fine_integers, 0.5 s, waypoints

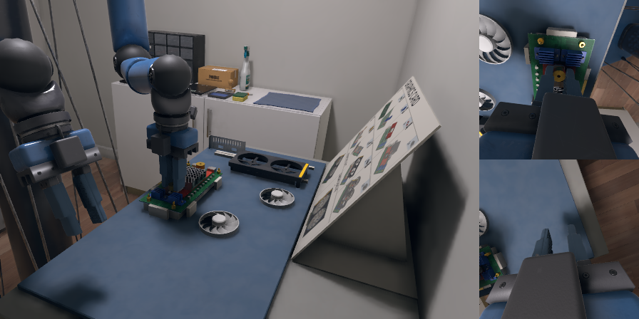R 401 -285 969, 46 -10 -89, -21 -98 0, 28. L 390 -39 914, 0 0 -100, -99 10 0, 20. Base. Camera 738 -577 1253, -32 86 -41, 93 37 6
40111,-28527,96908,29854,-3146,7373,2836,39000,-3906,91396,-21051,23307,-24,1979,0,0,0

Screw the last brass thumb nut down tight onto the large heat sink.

40119,-28525,96906,29855,-3146,7372,2836,39014,-3913,91414,-19160,24888,-22,3479,21,-34,1
